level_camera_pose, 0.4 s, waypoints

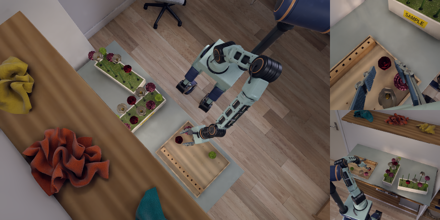R 124 1149 30, -49 86 -11, -22 0 98, 61. Base. Camera 1260, 0 98 18, 100 0 0
R531787257451586489478500598061 B500500500

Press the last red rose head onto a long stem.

R532788257451587488477500597061 B500500499
